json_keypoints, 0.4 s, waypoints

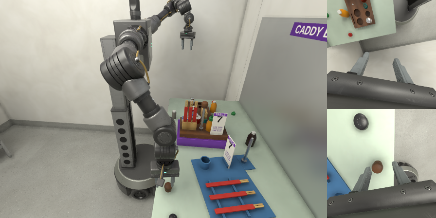R 220 -687 891, 0 0 -100, -100 -5 0, 52. L 409 239 1282, 1 -1 -100, -86 52 -1, 60. Base. Camera 212 -1096 1507, 1 86 -51, 100 -1 0
{"right": {"points": [220.2, -687.8, 1011.5, 256.4, -685.7, 891.5, 184.0, -689.2, 891.5]}, "left": {"points": [408.4, 240.1, 1402.2, 374.9, 260.0, 1281.8, 443.4, 218.9, 1282.5]}, "base": [0.0, 0.0, 0.000]}

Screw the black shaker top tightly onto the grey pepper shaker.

{"right": {"points": [242.5, -777.4, 990.9, 278.4, -772.9, 870.9, 206.6, -782.6, 871.0]}, "left": {"points": [408.8, 240.2, 1402.0, 375.3, 260.2, 1281.7, 443.8, 219.0, 1282.3]}}
